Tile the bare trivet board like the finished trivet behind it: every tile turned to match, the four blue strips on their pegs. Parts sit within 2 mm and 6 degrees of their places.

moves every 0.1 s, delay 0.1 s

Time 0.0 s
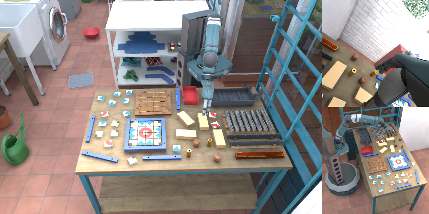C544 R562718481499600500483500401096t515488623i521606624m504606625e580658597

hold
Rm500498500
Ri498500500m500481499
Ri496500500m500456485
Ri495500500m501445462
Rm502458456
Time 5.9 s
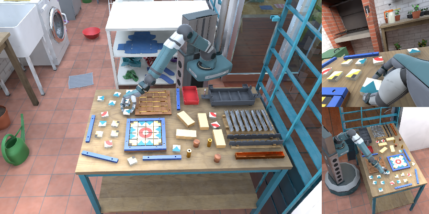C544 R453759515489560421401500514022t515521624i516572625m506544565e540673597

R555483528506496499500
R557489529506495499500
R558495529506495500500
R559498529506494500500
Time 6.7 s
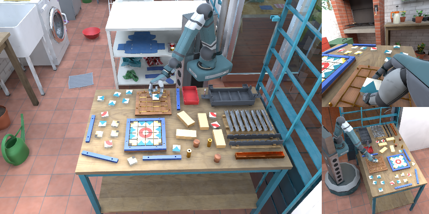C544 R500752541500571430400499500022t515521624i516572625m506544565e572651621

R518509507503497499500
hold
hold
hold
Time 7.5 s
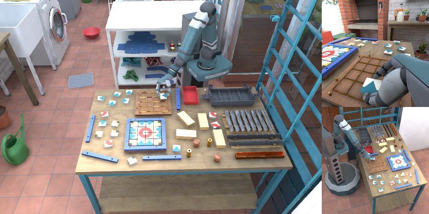C544 R507755544502573432400500496022t515521624i516572625m506544565e574650622

R501507503493503501500
R500508502t502506499i500494499m500501499
R500507500
R500508500
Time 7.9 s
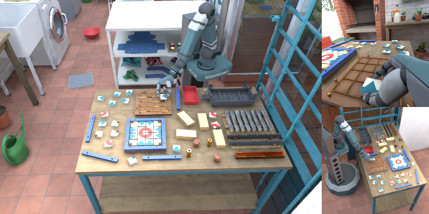C544 R507758545499568427400499500022t516521624i515572625m506544565e571651619

R500506500
hold
hold
hold
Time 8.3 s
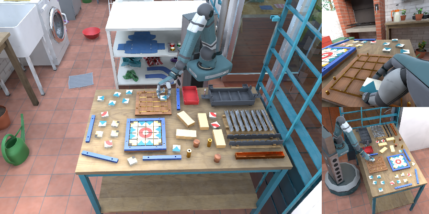C544 R507760545499568427400499500022t516521624i515572625m506545564e570652618

R500501500t500503500i501497500
Rt500499500i500499500
Rt500498500i500502500
R500499500t500496500i500504500
R500494500t500496500i500504500
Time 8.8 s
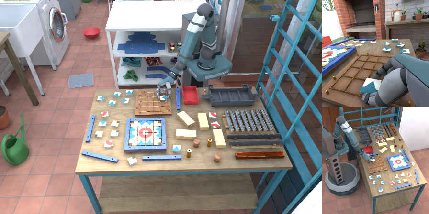C544 R507760545499568427400499500025t516519624i515573625m506545564e569652618

R502489499501499500500t500497500i500504500m500500501
R511484492505493503500m500499505
R522482481510485507500t499499500m500499507
R535484470515477511500m500499507
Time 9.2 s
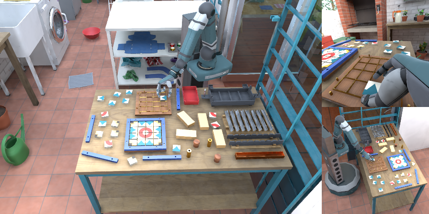C544 R510755543502572431400496493030t516516624i515578625m506544567e575650622

R545489462518470514500m500500505
R551493458519466517500
R553495457518464518500
R554497457517464518500m500500501
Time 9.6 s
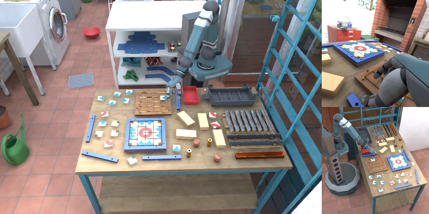C544 R528751529509589454416482449030t515515624i515578625m506543573e580649623

R555499458516464518500
R556500458514464519500
R557502458513463520500
R558504459512463520500
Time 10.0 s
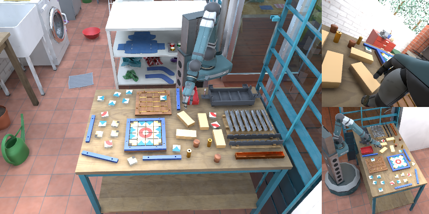C544 R549751513500598479459480411030t515515624i515578625m506543574e581651615

R559505459510463520500
R559508460509463520500
R557511462508464520500
R547515469505471516500
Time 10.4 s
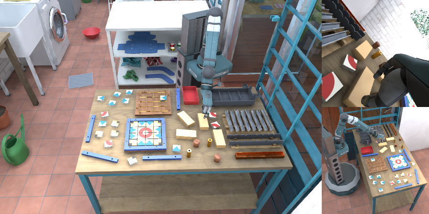C544 R571754497478597488516492402030t515515624i515578625m506543574e584655602

R536517478503479511500
R521512489502489506500
hold
R503500499499499500500
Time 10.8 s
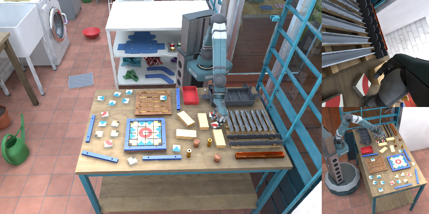C544 R583759490467593486541501409030t515515624i515578625m506543574e586658595

hold
hold
R501505500t500501500i500498500
R501510501i500499500
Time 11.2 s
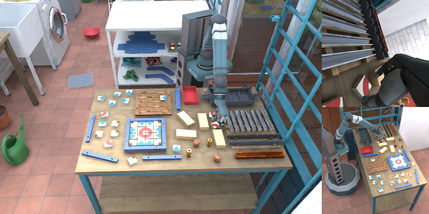C544 R583759489468593485541500409030t515515624i515578625m506543574e586658594

R501512500
R500510500
R500507500
R500504500
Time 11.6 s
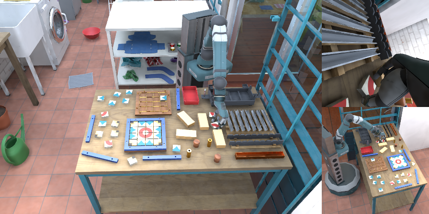C544 R584763489468593485541500409029t515516624i515577625m506543574e586660592

R500502500
hold
hold
Rt500505500i500495500
hold
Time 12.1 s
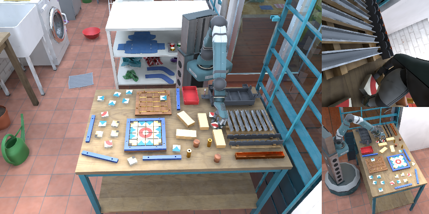C544 R584764489468593485541500409029t515516624i515577625m506543574e586660592

Ri500495500
Rt500504500i500494500
Rt500501500i500497500
Rt500505499i501494499m500500498
R500499501t500506499m500500497
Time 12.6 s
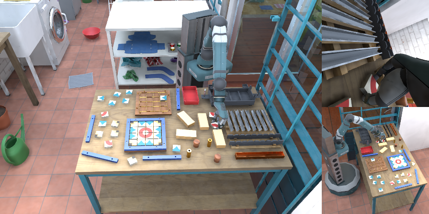C544 R584764489468593485541500409023t515519625i515572626m506543574e586660592

R500491501t500509499i501492499m500500497
R498481500501501500500t500508499m500500497
R491472502500502500500m500500497
R481468505500503501500i500492498m500500497
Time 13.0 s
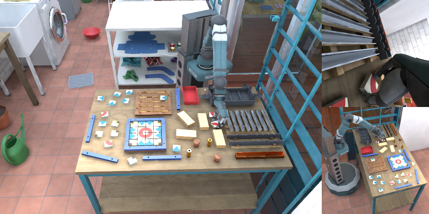C544 R583759490468594486541500409022t515521624i515571626m506543570e586658596

R463469509499506502500
R447474512499508502500m500500497
R438481515499510502500
R435486516499510503500
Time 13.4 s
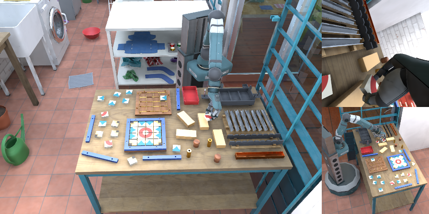C544 R566747494464593487532499405022t515520624i515571625m506544567e582654604

R433490516499510503500m500501498
R432493517500511503500
R432496517500511503500
R431497517499511504500
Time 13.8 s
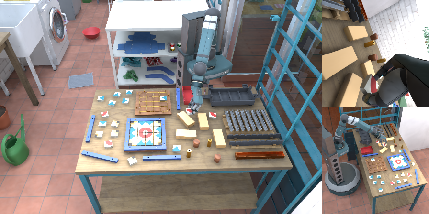C544 R539743500459591493517500401022t515520624i514571625m506544565e577654606

R431499517499510504500
R431502517500510504500
R431504517501510504500
R431505517501510504500
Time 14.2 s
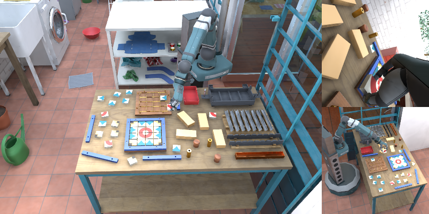C544 R511743507454589498502499400022t515520624i514571625m506544564e569656605

R432507517500509504500
R432510517500509504500
R433514518501508504500
R434517518501508504500
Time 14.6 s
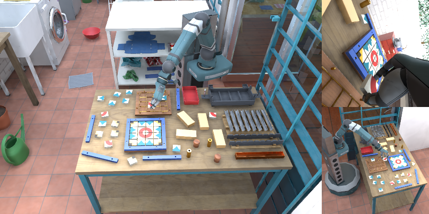C544 R483746513451587505489500401022t515520624i514571625m506544564e558661600

R437523516500507503500
R442529514500506503500
R459534510501504503500
R478533506500501503500
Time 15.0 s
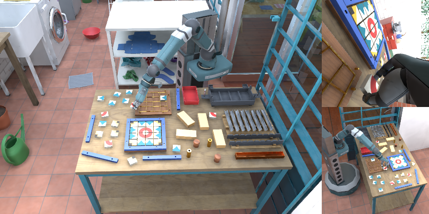C544 R459756519448585511480500402022t515520624i514571625m506544564e545671596

R492523503501495509500
R498512501503489516500
R501506500503487520500
R502505500502489520500
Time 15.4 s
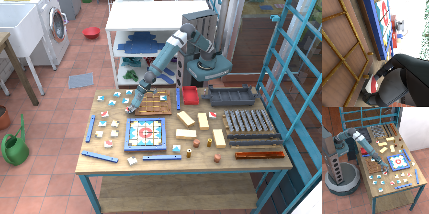C544 R455764520434575507489500401022t515521624i514571625m506544564e543672594

R501504500501493513500
R501499500
R504485502
R511472506500500498500
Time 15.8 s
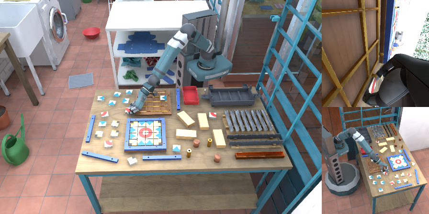C544 R455764520423564502498500400022t515520624i514571625m506544564e544671595

R527469515502500496500
R542474523503499494500
R552483528504499493500
R555491529505498492500
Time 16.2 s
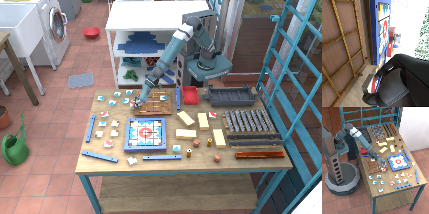C544 R468752527427568503499503400022t515520624i514571625m506544564e557659605

R555498529505498492500
R553503529505498492500
R544508524504498494500
R531511517503499495500
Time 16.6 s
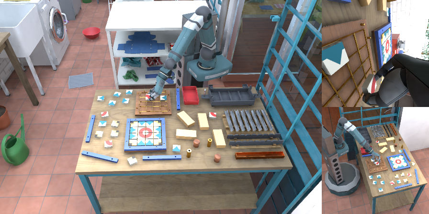C544 R491752539434575506502510401022t515520624i514571625m506544564e570652616

R517508509
R506503503501500498500
hold
hold
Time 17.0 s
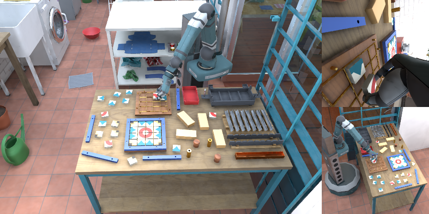C544 R497755543436577507503512401022t515520624i514571625m506544564e571651617

R501502500501499501500
R501504500501498502500
R501507500500498502500
R501508500
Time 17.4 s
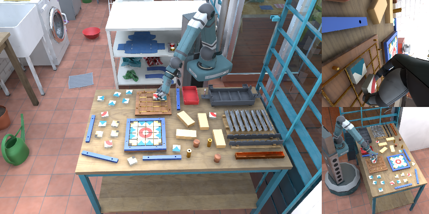C544 R497756543435576506505513401022t515520624i514571625m506544564e571652617

R500507500
R500507500
hold
hold
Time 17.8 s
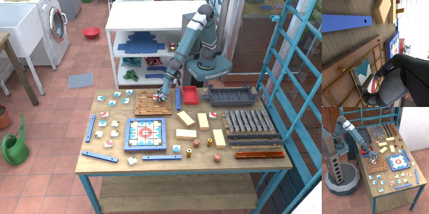C544 R497759543435575506505512401022t515520624i514571625m506544564e569652615

hold
R500501501t499505499i501494499
Rt500502500i501498500
R500501500t500499500i500501500
R500499500t501497500i500503500
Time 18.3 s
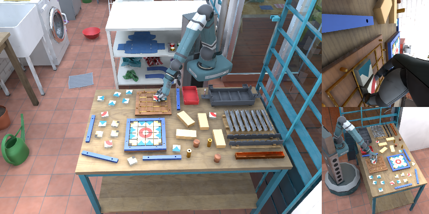C544 R497759543435575506505512401023t515520625i515571626m506544564e569652615

R499490500498504496500t500495500i499505500
R498481500495510491500t500489500i500513500m500499504
R497478499491518485500t500492500i500510500m500499507
R496480499488525480500t500496500m500499507
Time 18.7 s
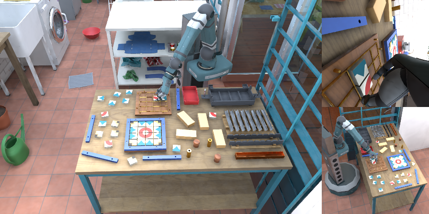C544 R497754543442581509496508400035t515512625i514581626m506544566e571651618

R495482500487529478500i501501500m500500505
R495483501487530478500m500500503
R496485501487531478500m500500502
R496487501488530480500
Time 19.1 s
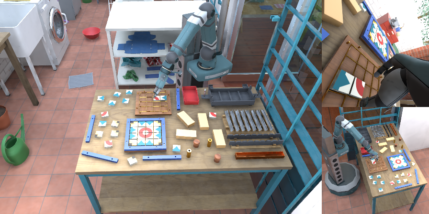C544 R497748543476597509456497410038t515510625i515584626m506543573e572651619

R496491501490525484500
R497495501493519488500
R498498501496511493500
hold
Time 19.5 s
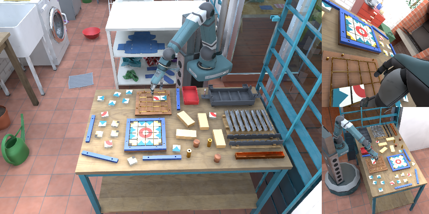C544 R496744543500600501429500430038t515510625i515584626m506543574e571651619

hold
hold
R500499500
R500496500e500496500
R500493500e500492500
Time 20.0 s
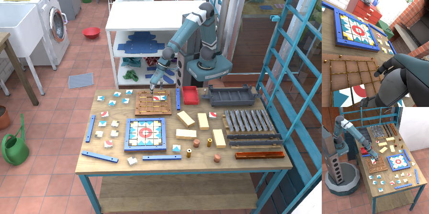C544 R496744543500600500428500431038t515510625i515584626m506543574e571651620

R500489500e500488500
R500486500e500485500
R500482500e500481500
R500479500e500479500
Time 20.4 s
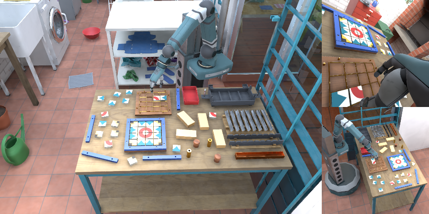C544 R496739543500600500428500431038t515510625i515584626m506543574e571644620

R500475500e501478501
R500472500e502478502
R500475500e501478501
R500478500e500478500
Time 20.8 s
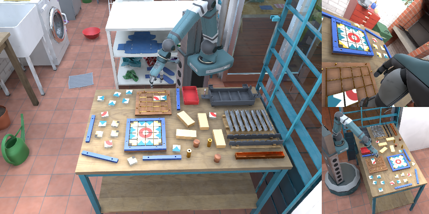C544 R496728543500600500428500431038t515510625i515584626m506543574e572635620

R500479500e500478500
R500479500e500479500
R500479500e500479500
R500480500e500479500
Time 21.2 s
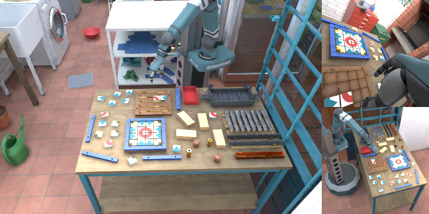C544 R496719543500600500428500431038t515510625i515584626m506543574e572626620

R500479500e500479500
R500479500e500479500
R500478500e500479500
R500479500e500479500
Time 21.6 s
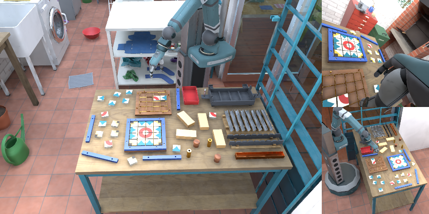C544 R496710543500600500428500431038t515510625i515584626m506543574e572617620

R500480500e500479500
R500480500e500479500
R500479500e500479500
R500479500e500479500
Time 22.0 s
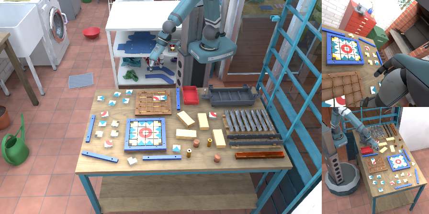C544 R496701543500600500428500431038t515510625i515584626m506543574e572608620

R500479500e500479500
R500478500e500479500
R500479500e500479500
R500480500e500479500
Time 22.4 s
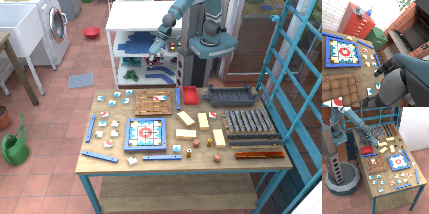C544 R496692543500600500428500431038t515510625i515584626m506543574e572599620

R500480500e500479500
R500479500e500479500
R500479500e500479500
R500479500e500479500
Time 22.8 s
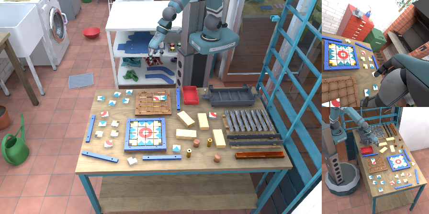C544 R496684543500600500428500431038t515510625i515584626m506543574e572592620

R500479500e500479500
R500479500e500479500
R500479500e500479500
R500480500e500479500
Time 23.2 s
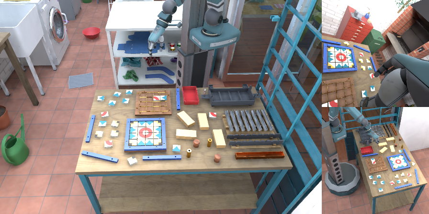C544 R496674543500600500428500431038t515510625i515584626m506543574e572581620

R500479500e500479500
R500479500e500479500
R500479500e500479500
R500482500e499479499
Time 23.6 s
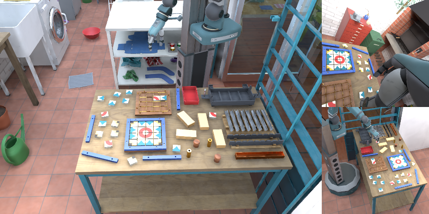C544 R496665543500600500428500431038t515510625i515584626m506543574e572572620

R500486500e498480498
R500490500e498485498
R500494500e500492500
R500497500
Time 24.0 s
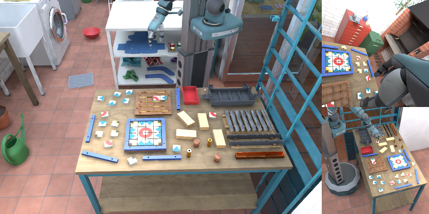C544 R496660543500600500428500431038t515510625i515584626m506543574e571566619

hold
hold
hold
B499500498
B497500491
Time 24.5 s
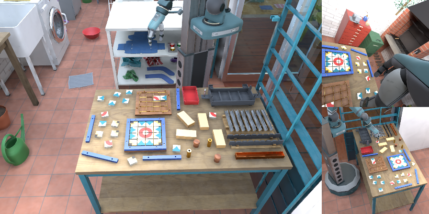C544 R496659543500600500428500431038t515510625i515584626m506543574e571566620

R500499500 B495500481
B492500471
R499499501 B489500462
B485501453
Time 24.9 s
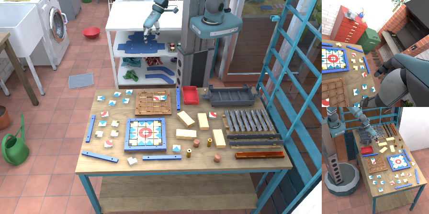C544 R487659553500600500423500437038t515510625i515584626m506543574e567566623

B483501444
B481501438
B480501433
R500500500 B478502426
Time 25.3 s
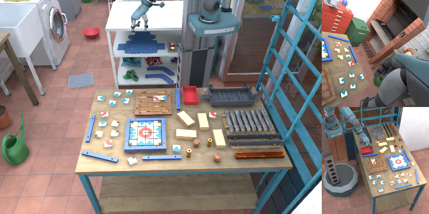C544 R471659575500600500414500449038t515510625i515584626m506543574e562566631

B477502422
B476502420
B475502419
B475502418
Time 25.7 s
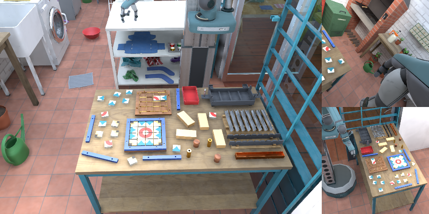C544 R452659617500600500404500474038t515510625i515584626m506543574e554566648

B475502418
B476502419
B477502423
B478502428
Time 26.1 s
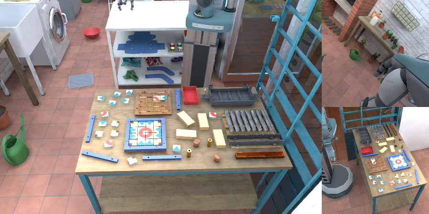C544 R445659658500600500400500498038t515510625i515584626m506543574e552566665

B479502433
B481501439
B484501447
B487501454
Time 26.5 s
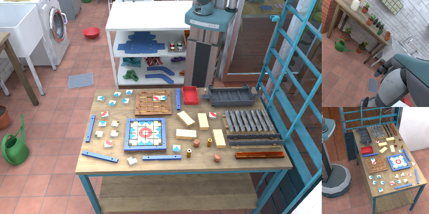C544 R447659691500600500401500516038t515510625i515584626m506543574e553566677

B489501462
R500500499 B491501472
B494501481
hold
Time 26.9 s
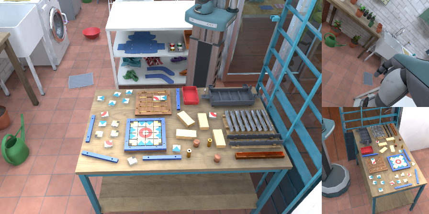C544 R449659706500600500403500525038t515510625i515584626m506543574e554566683

R500500499 B504501497
B512501497
B522500493
B532500488
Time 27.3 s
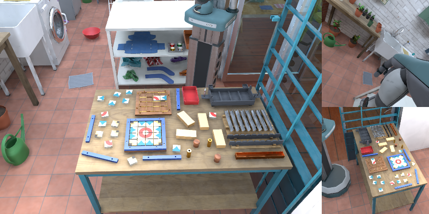C544 R447659703500600500403500525038t515510625i515584626m506543574e552566679

B542500485
B550499484
R499500499 B556499482
B562499482
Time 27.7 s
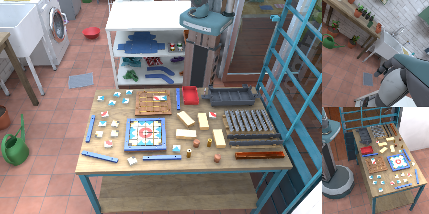C544 R436659691500600500404500529038t515510625i515584626m506543574e540566664

B566499482
B569498480
B570498480
B570498482
